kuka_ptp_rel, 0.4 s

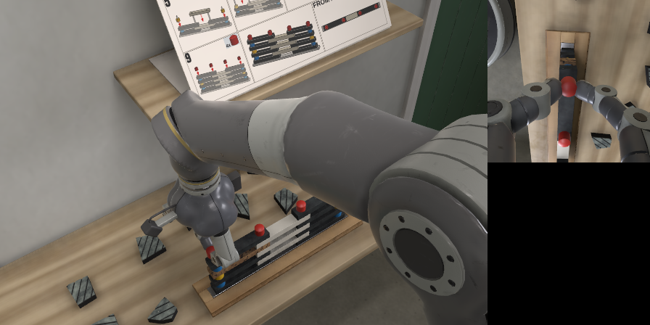R joints -26 25 3 96 -20 68 -13, 554 263 146, 2 0 -100, 92 40 2, 10, tips 0 -18 174, 30 105 171, 0 15 177, -30 106 171. Torso joints 630. Base. Camera 64 249 847, 69 -7 -72, -17 -98 -6

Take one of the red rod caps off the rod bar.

PTP_REL {A1 -0.01, A2 -0.18, A3 0.01, A4 0.08, A5 -0.02, A6 0.10, A7 -0.02}
GRIP(0.0)
SET_thumb({thumb_x 0.0, thumb_y -15.6, thumb_z 10.4})
SET_index({index_x 0.0, index_y -6.0, index_z 3.4})
SET_middle({middle_x 0.0, middle_y 20.6, middle_z 17.9})
SET_ring({ring_x 0.0, ring_y -8.1, ring_z 3.4})
